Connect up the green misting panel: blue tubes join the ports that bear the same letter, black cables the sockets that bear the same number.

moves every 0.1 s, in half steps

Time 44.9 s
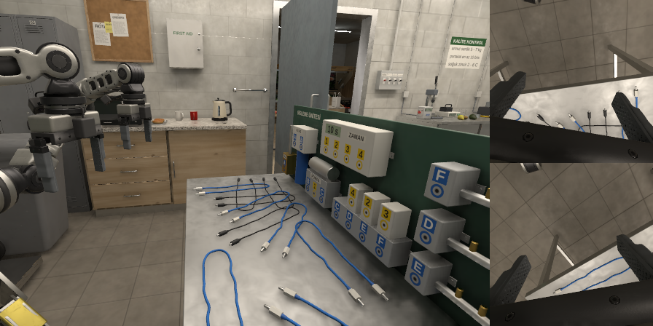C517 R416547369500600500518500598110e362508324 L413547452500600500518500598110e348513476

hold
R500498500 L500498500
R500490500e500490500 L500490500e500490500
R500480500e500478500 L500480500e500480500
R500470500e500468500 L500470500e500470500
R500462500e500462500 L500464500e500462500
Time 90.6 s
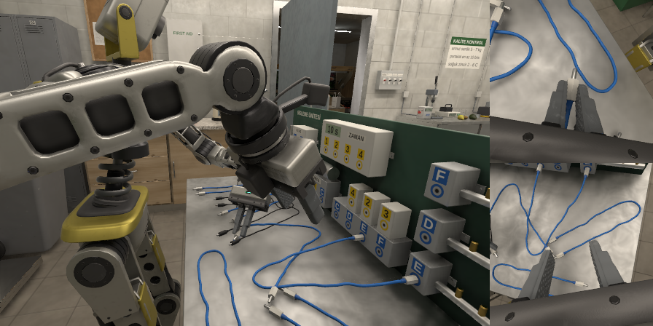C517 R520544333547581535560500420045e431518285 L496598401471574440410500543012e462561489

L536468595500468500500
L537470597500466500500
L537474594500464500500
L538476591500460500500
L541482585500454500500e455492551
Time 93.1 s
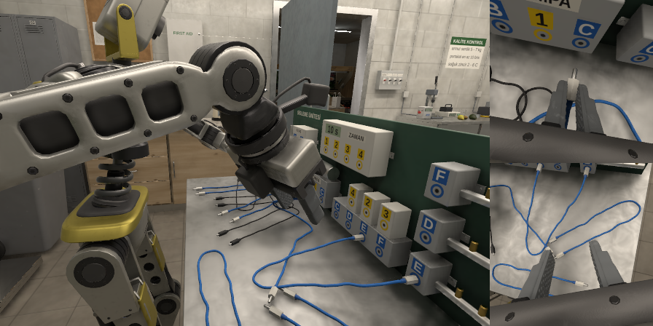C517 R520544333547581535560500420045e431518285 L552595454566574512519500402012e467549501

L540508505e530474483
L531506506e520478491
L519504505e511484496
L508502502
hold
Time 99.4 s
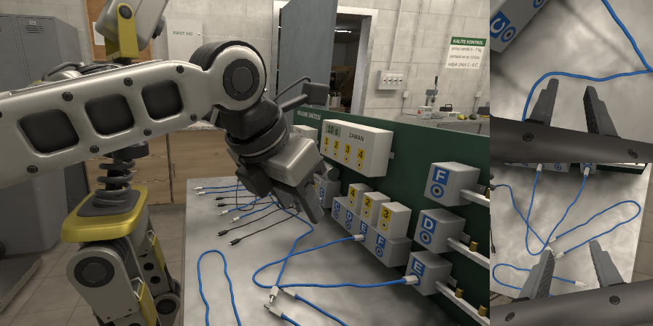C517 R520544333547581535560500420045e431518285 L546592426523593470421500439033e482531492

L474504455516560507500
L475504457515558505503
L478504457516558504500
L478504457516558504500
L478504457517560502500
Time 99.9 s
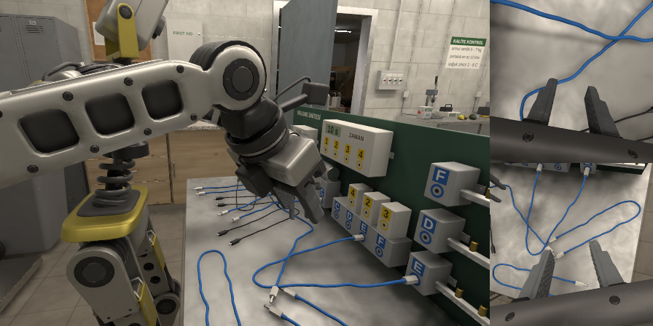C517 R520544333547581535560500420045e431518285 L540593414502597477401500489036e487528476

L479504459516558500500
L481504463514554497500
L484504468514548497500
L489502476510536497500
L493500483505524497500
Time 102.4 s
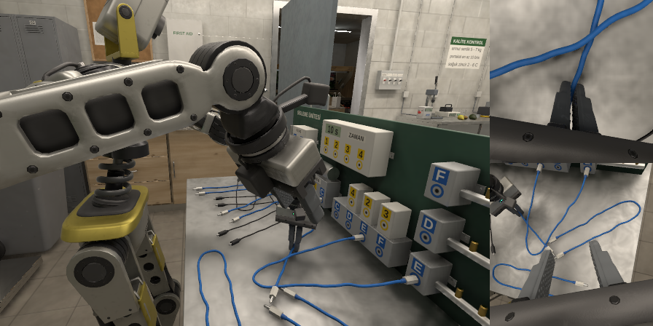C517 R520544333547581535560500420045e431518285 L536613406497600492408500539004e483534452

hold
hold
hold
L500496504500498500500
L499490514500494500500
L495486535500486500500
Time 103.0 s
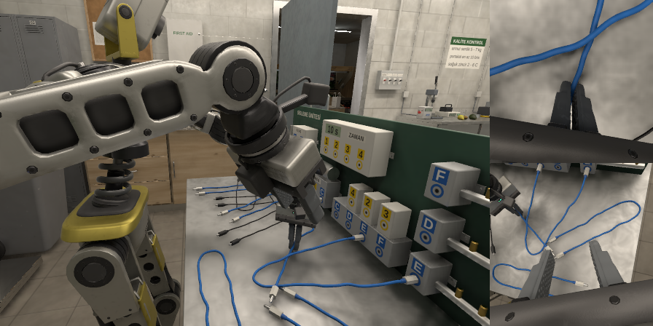C517 R520544333547581535560500420045e431518285 L536612407497600492407500537004e484534454

L489488557500478500500
L480490578500472500500
L470494593498468501500
L460496599499470503500
R500500500 L454498597501476502500
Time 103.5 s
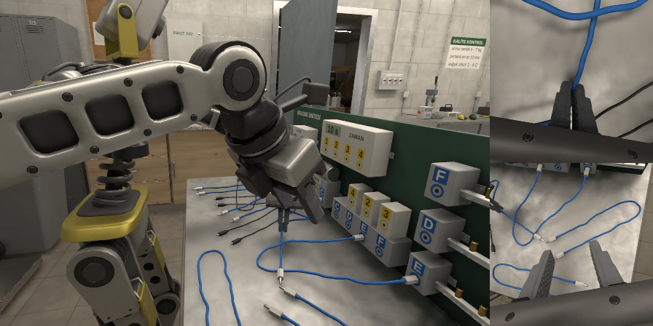C517 R520544333547581535560500420045e431518286 L529609428499600491401500513004e484533484

L452496594501480502500
L452496589501482502500
L456498580500486500500
L460502571500490500500
L469508555501494502500
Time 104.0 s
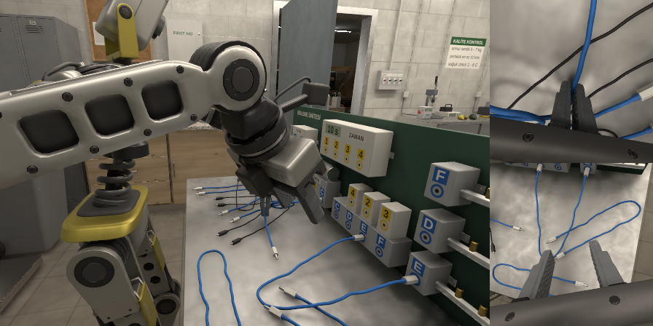C517 R520544333547581535560500420045e431518286 L517609450501600491400501498004e474531508

L480514537501496502500
L489516518
L497514506500498500500
hold
L500502500
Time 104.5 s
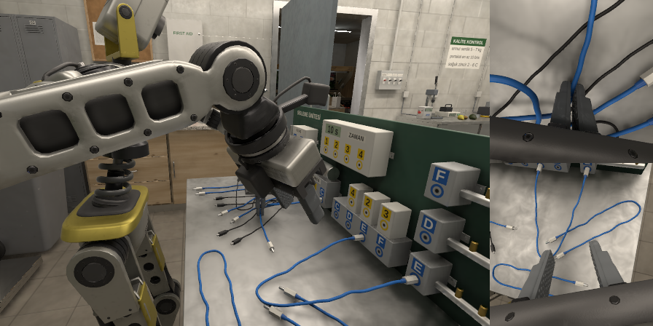C517 R520544333547581535560500420045e431518285 L514612455500600492400500496004e471532512

hold
hold
hold
L500500500500500500511
L500500500500500500520
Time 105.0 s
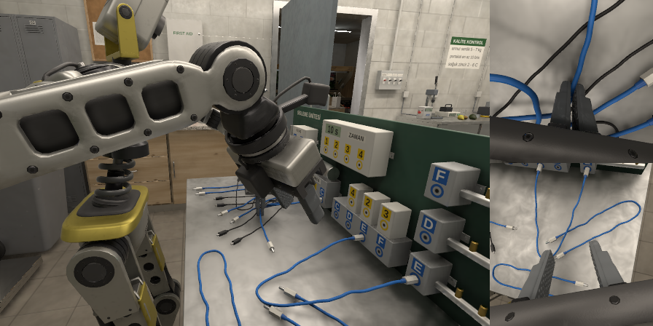C517 R520544333547581535560500420045e431518285 L514612455500600492400500496008e471532512

hold
L500498500500500500506
L500488500
L501474502
L500456500497498499500
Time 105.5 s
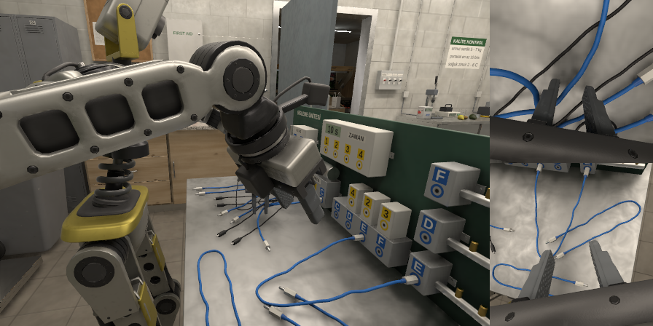C517 R520544333547581535560500420045e431518285 L514609456500600492400500496030e471531513

L501440497493498499505
L500428484484498500500
L504428466475496500503
L507442439465494499500
L508462413457492497504
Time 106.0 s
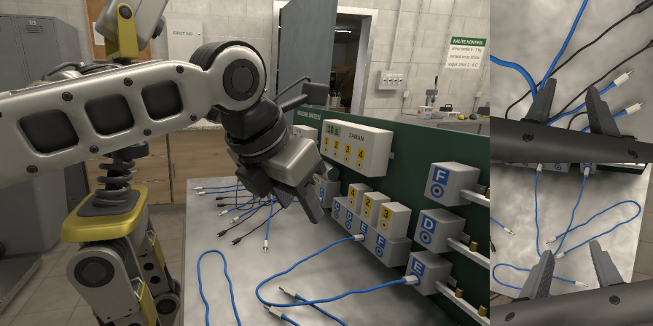C517 R520544333547581535560500420045e431518285 L515592448502597474400500493038e468526517

L509486394457492497500
L510502384456492495500
L510514388459492496500
L509520403463494496504
L508520429472494495500
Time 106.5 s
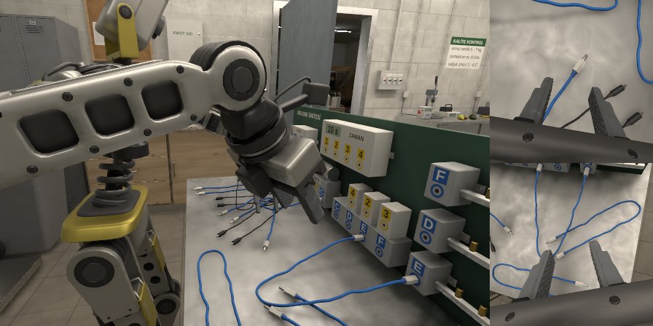C517 R520544333547581535560500420045e431518285 L518593420508580440401499486046e469538509

L505516456482496496500
L503508480492498498500
hold
hold
hold
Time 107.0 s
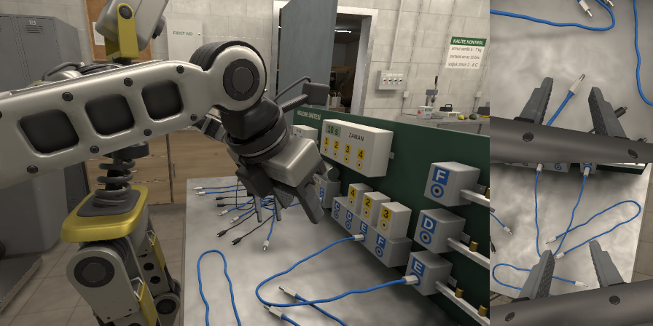C517 R520544333547581535560500420045e431518285 L518595414511575434401500484046e469542507

L499502498500506500497
L498506497500514500492
L498512492500522500500
L495516491500530500494
L495518491500534500500
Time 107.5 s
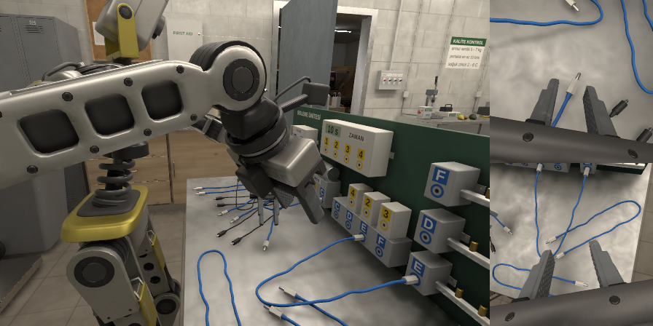C517 R520544333547581535560500420045e431518285 L518597413498574433400500503032e471543503

L495518491500534500496
L495518491500532500500
L494522490500530500500
L495530487500524500500
L494538485500514500500
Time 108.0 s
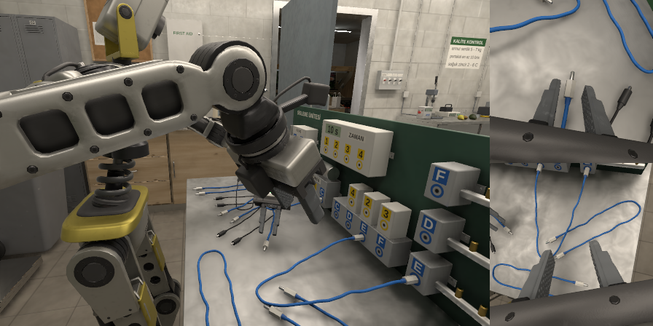C517 R520544333547581535560500420045e431518285 L516604410481574436404500528028e475545493

L496538489500506500500
L497534490500502500497
L499526494
L500516496
hold
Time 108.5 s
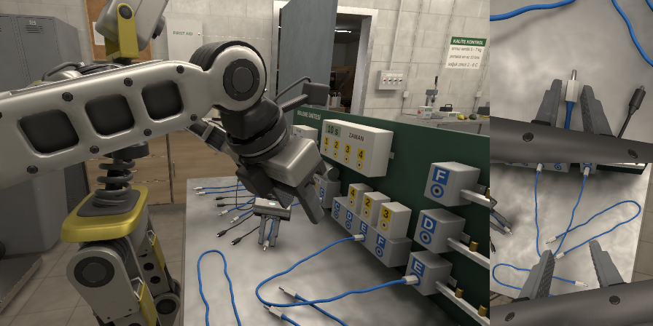C517 R520544333547581535560500420045e431518285 L516611408480574436405500530025e474549487

L500502500
L500500500500500500475
hold
hold
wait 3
L499490503
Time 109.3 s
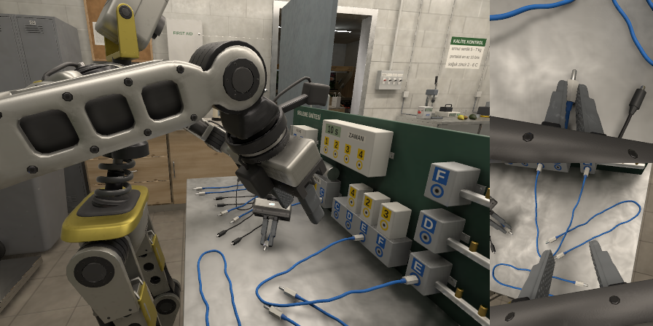C517 R520544333547581535560500420045e431518285 L516611408480574436405500530012e474549487

L501480506
L505464509500496500500
L506452510500490500500
L507444508500478500500
L510446506500464500500
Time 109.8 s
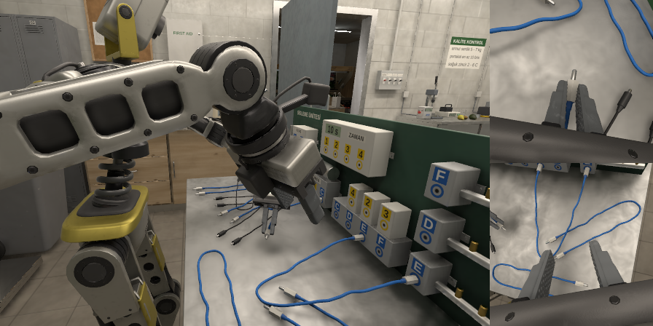C517 R520544333547581535560500420045e431518285 L517601410485574435402500522012e474545495

L514448504500452500500
L516454504498444501500
L524460505497440499500
L530470508500440500500
L540482514500438500500
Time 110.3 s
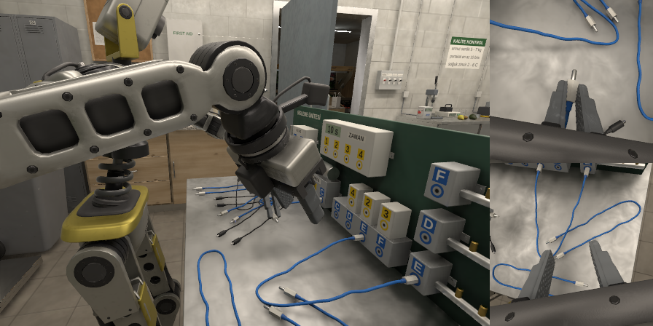C517 R520544333547581535560500420045e431518285 L522589411519574436404501472012e471539506

L548492519498438501500
L552498523498438501500
L555498524500438500500
L553500525500438500500
L552504526500438500500e502528467
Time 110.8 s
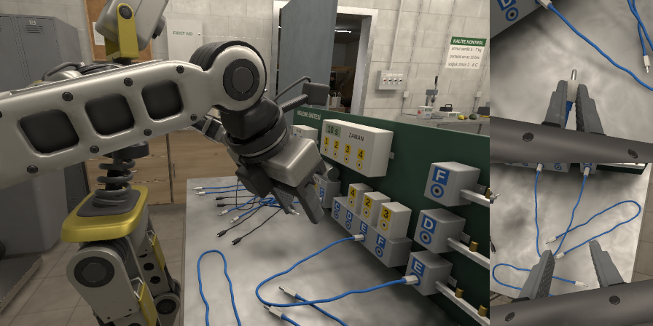C517 R520544333547581535560500420045e431518285 L536588417550574455433500425012e470544503

L550508527500436500500e505526460
L550512527500436500500
L545518527500438500500
L542524525500440500500e514514444
L539524524500442500500e527492446
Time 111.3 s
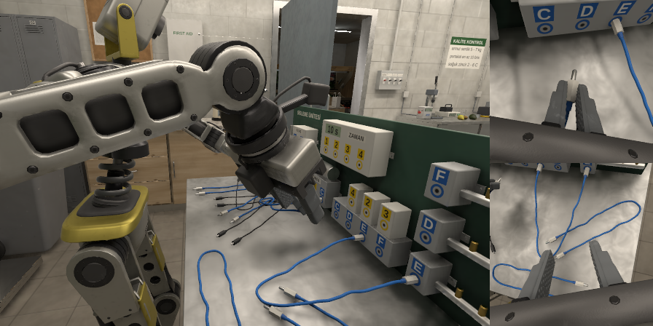C517 R520544333547581535560500420045e431518285 L547592424566574486479499402012e472551490

L541522523500444500500e537474447
L542520522500454500500e534470451
L543516519500468500500e528472456
L543514515500482500500e523472468
L541510511e521472476
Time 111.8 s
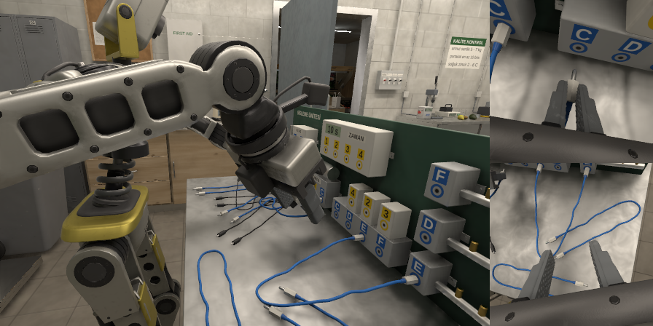C517 R520544333547581535560500420045e431518285 L560598430566574514520500402012e480544478

L532506507e514478485
L521502504e508484491
hold
hold
L500500500
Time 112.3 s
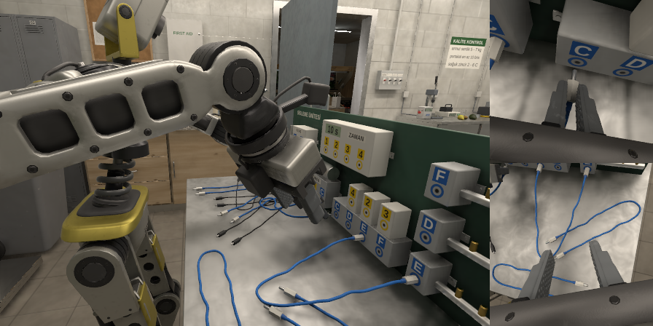C517 R520544333547581535560500420045e431518285 L565598431566574514521500402012e482540476

hold
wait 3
L506502499
L513502499501498502500e507488484
L516502500e509484483
L517500502500500500500e509484488
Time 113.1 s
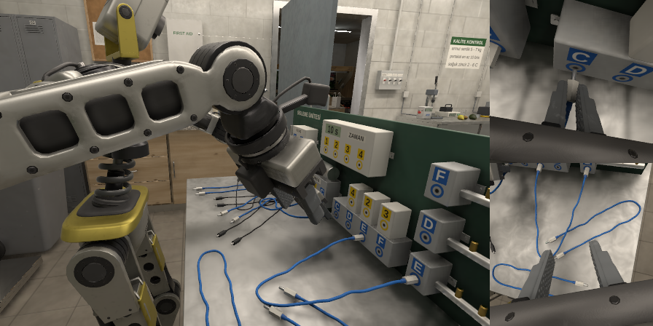C517 R520544333547581535560500420045e431518285 L567599431565574514521500402012e483538474

L515500503e506488490
L514498504e507488492
L508500502
hold
L505500501
hold
L508500502
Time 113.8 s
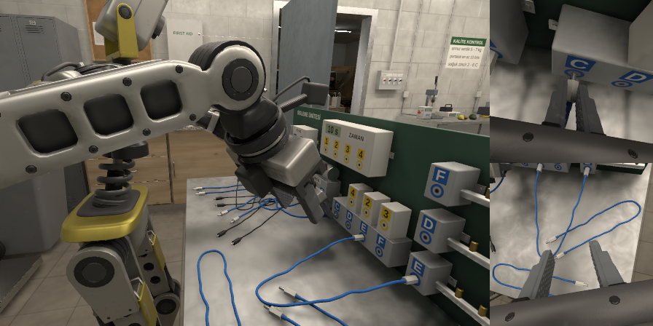C517 R520544333547581535560500420045e431518285 L569599431565574514521500402012e484536472

L512500505
L519498510501500497500e505490493
L523498512501498495500e506488490
L524498514e505490488
L529496518501498495500
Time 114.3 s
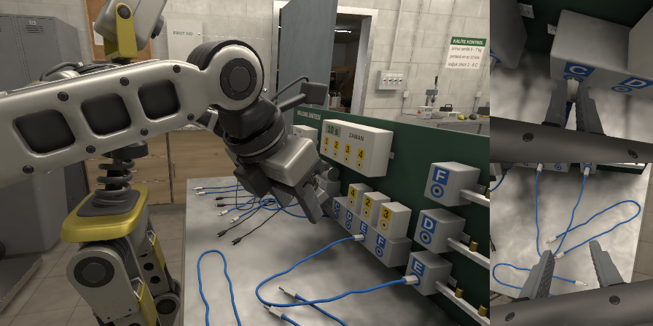C517 R520544333547581535560500420045e431518285 L571599432565574514521500402012e485534470

L535496521503498494500
L537496525505496493500
L539494528504496491500
L541494527
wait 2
L528496521503498494500
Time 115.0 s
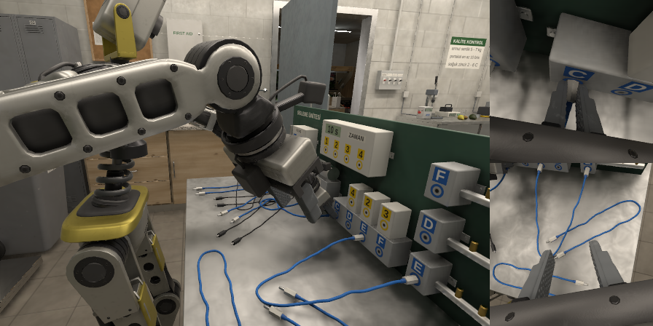C517 R519543333547581535560500420045e431518285 L572599432565574515521500402012e485534469

L517498513502498496500
L505500504500498500500
L496502498498500501500
L494502497
L494502497501500502500
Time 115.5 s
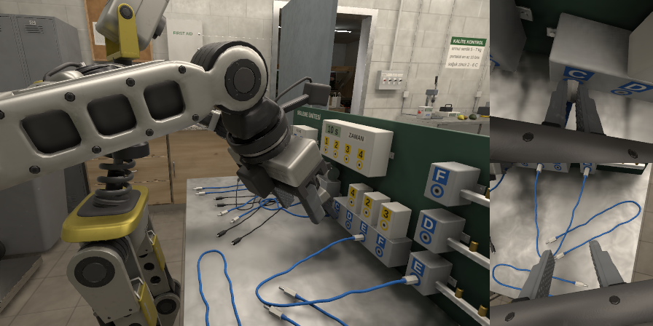C517 R521544333547581535560500420045e431518286 L572599432565574514521500402012e486534470

hold
hold
L500500500500500500500
hold
hold
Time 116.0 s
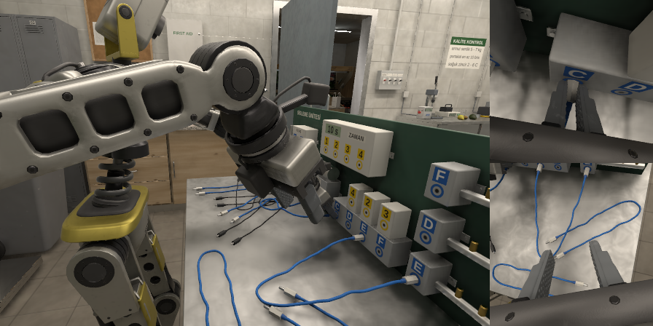C517 R520544333547581535560500420045e431518285 L572599432565574515521501402012e485534470

hold
R502508503502492499500 L496500498500500500510
R504516511502482499500 L494502497499500503512
R507530521501468497500 L497502499
R510542526501458497500 L501498502500500500506
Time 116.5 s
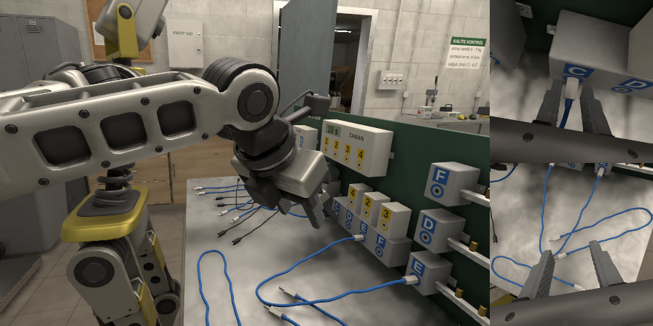C517 R521548336541580543573500431045e432517285 L571599432564575514521501402030e485534470

R513552532502448499500 L495490499
R513554534503442498500 L486480499
R511556535503442498500 L472468504
R511556535503442498500 L460458511500500500503
R511556535503440498500 L449454527500504500500
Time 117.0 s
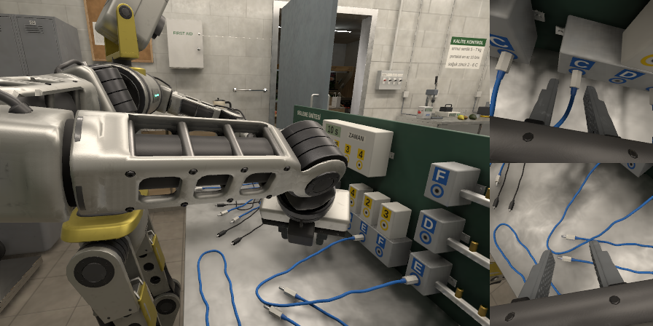C517 R525563345514578561597500477045e448511285 L564591433565575514521500402033e486531478

R512558533503440498500 L441456545499506503500
R511558531503440498500 L435458567499508503500
R509558532502440499500 L430462579499510503500
R509558532502440499500 L428462584499510503500e453466612
R510556529503440501500 L428462584500510504504
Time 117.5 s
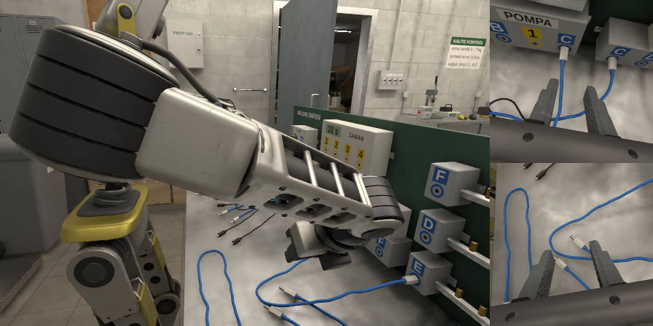C517 R527579353479577561595500532045e476505294 L546580451565576508512500401034e478524506

R510556526504440500500 L428460584500512504500
R510556526504442500500 L427460583500512504500
R509552525503446501500 L428462584499510503500
R510546522500452500500 L428462584499510503500e401462581
R508536514500464500500 L428462584502512503500e392462573
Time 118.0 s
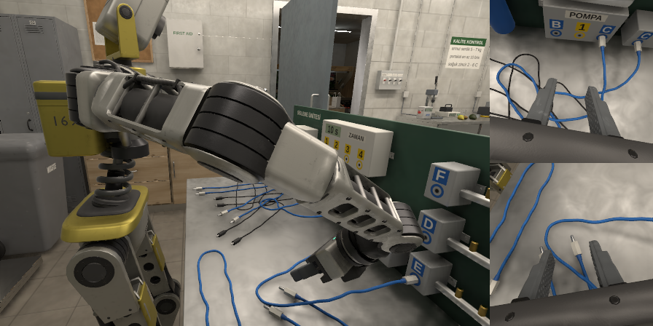C517 R530593360451574546568500573045e497513313 L526570473563577501502500400037e456515530

R505524509500476500500 L427460583502512503503e382466563
R504510502500488500500 L427460583499510503500e372470550
L428460584499510503500
R499500498 L428462584499510503500
L429462582500512504503
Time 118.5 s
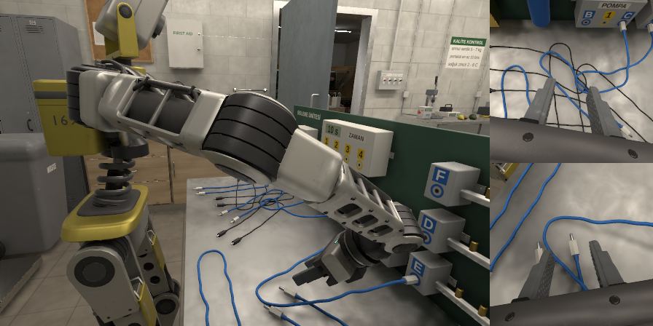C517 R530595360448574542562500578045e501515319 L507559495561579495492500400043e420508542

L429462582500512504500
L430460583501510502500
L428460584501510502500e378506468
L427460583502512503500e394514464
L432464575500512504500e416514465
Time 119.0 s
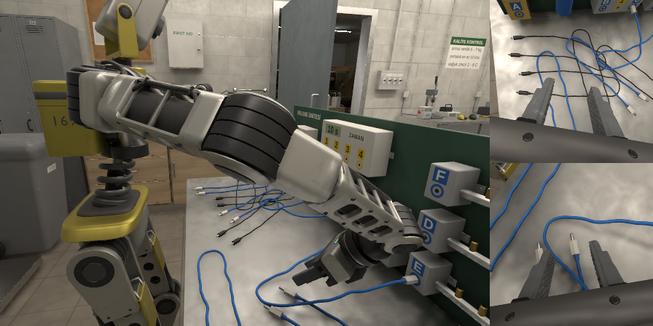C517 R530595360448574542563500578045e501515318 L487548517559580490482500402043e386508536

L442470568499510503503e438512468
L457478550501506502500
L472486532501504502500
L486494515
hold
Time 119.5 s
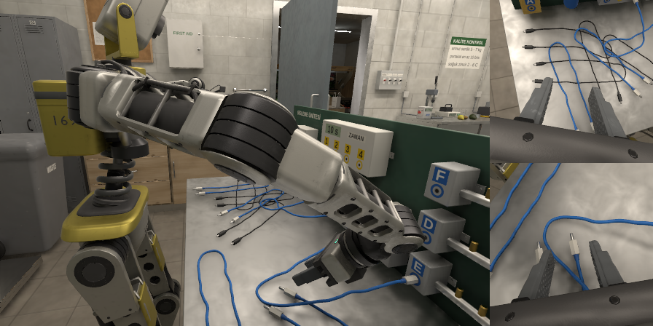C517 R530595360448574542563500578045e501515318 L479544526557581487478500402046e376510530

L501500502
hold
hold
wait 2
R496514505500500500495
R491530508500500500484
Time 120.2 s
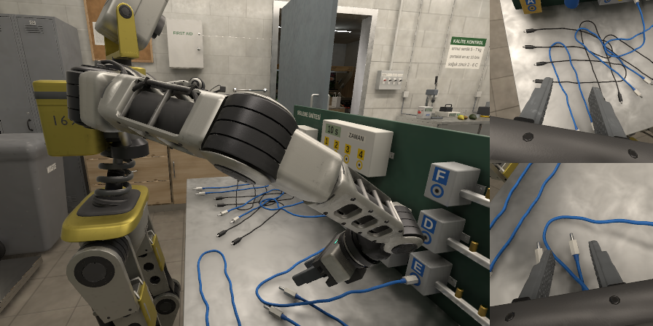C517 R530596361448574542563500578040e501516319 L479544527557581487478500402046e376510530

R485546513500498500500
R481556515500498500497
R483556514500498500500
R487544510
R492528507
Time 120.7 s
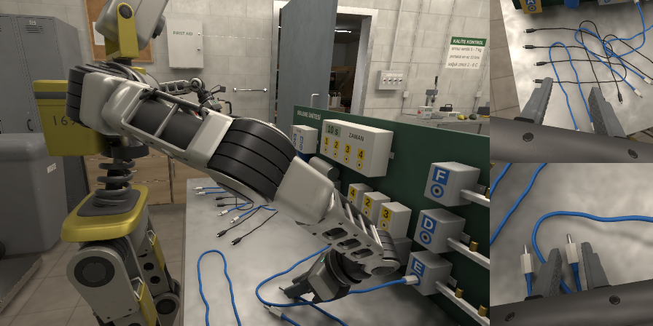C517 R526608364447574541561500579026e502523322 L479544527557581487478500402046e376510530

R497518502
hold
hold
R500500500
R500500500500500500474e505492504
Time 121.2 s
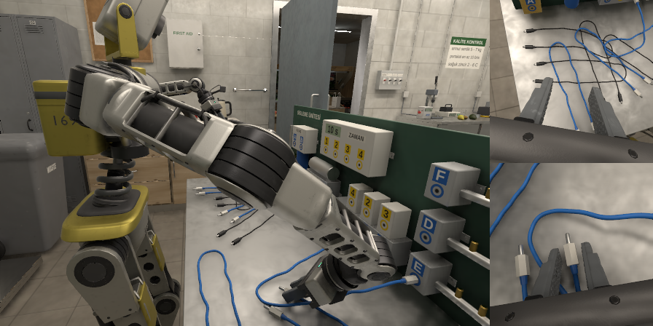C517 R525611364447574541561500579026e502525323 L479544527557581487478500402046e376510530

Re505492504
hold
hold
hold
hold
Re494506494
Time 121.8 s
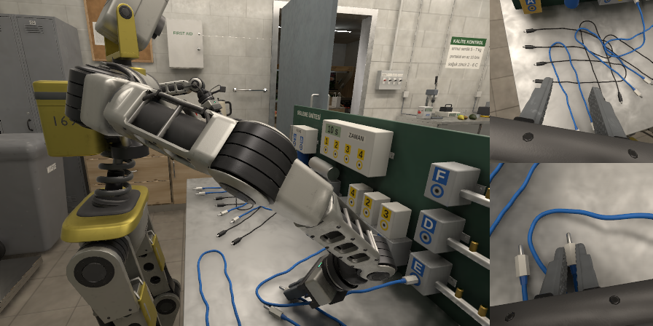C517 R525611364447574541561500579012e502524323 L479544527557581487478500402046e376510530

Re490518490
Re483522487
Re484522488
Re485522490
Re483524491
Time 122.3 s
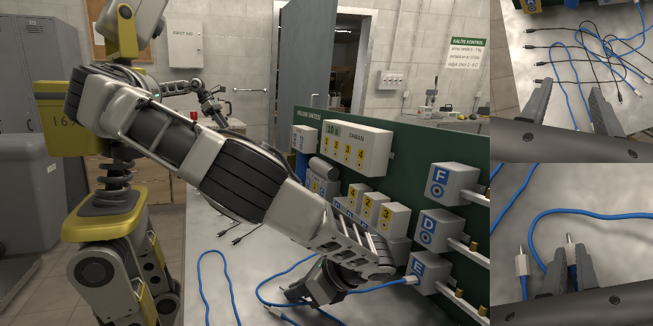C517 R525611364447574541561500579012e499529321 L479544527557581487478500402046e376510530

Re482528492
Re483526494
Re484524496
Re485524497
Re486526499
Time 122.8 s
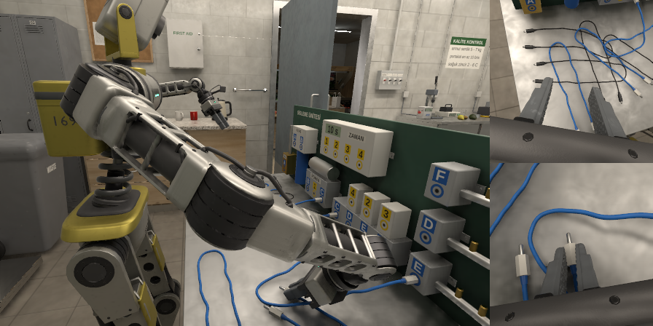C517 R525611364447574541562500579012e495536319 L479544527557581487478500402046e376510530

R500498500e488520500
R502488499e493506495
R503476498e494490490
R509460495500504500500e495482482
R510450497500514500500
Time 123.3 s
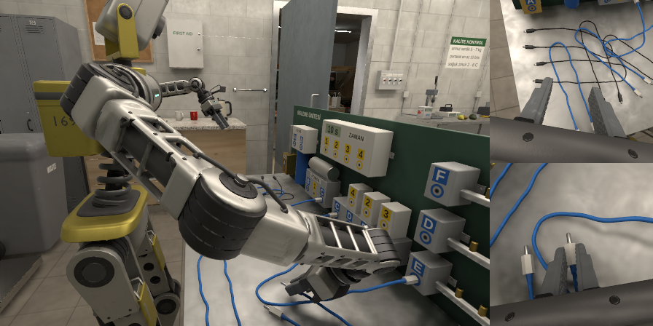C517 R526606364448574542562500578012e493537317 L479544527557581487478500402046e376510530

R511446499500526500500
R513444502502538499500
R513448506502550499500
R516454512500556500500
R522464515501560502500
